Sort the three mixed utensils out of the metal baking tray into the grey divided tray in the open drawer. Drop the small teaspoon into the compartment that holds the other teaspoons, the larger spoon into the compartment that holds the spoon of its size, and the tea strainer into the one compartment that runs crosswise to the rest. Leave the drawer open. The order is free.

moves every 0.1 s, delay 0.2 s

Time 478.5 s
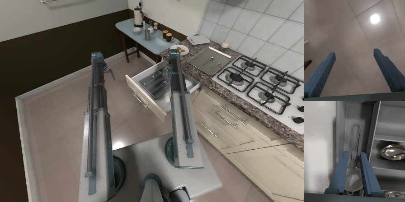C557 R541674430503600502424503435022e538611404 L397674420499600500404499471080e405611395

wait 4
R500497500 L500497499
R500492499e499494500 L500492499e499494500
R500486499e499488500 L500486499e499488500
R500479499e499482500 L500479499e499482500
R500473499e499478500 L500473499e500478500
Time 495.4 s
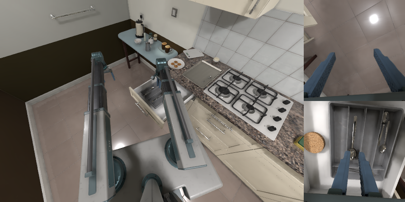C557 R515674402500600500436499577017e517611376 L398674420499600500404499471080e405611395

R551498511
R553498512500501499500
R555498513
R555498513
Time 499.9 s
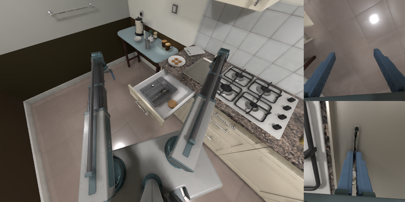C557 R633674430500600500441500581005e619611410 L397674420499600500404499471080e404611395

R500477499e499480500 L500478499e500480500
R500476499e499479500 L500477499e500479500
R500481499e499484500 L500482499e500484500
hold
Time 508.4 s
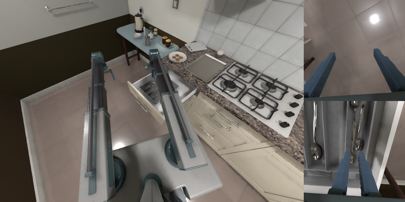C557 R502674430500600500436500577016e505611405 L397674420499600500404499471080e405611395

R500475499e500477501 L500475499e500477500
R500483499e500485501 L500483499e500485500
L500492499
hold
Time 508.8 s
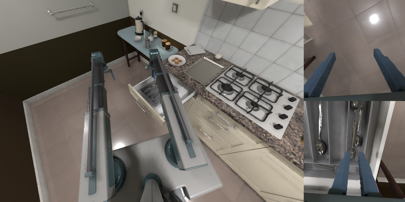C557 R502674429500600500436500577016e505611404 L397674420499600500404499471080e405611395

hold
hold
hold
hold
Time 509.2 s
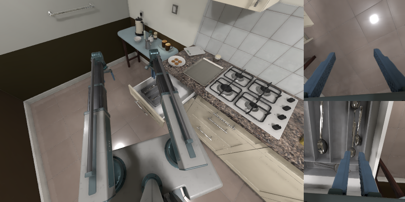C557 R502674429500600500436500577016e505611404 L397674420499600500404499471080e405611395

hold
hold
hold
hold
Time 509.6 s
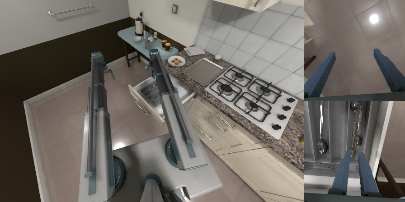C557 R502674429500600500436500577016e505611404 L397674420499600500404499471080e405611395

hold
hold
hold
hold
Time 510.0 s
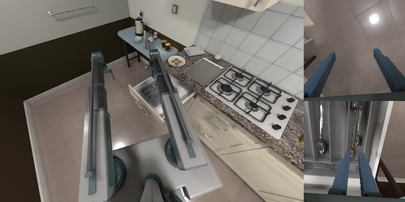C557 R502674429500600500436500577016e505611404 L397674420499600500404499471080e405611395

done
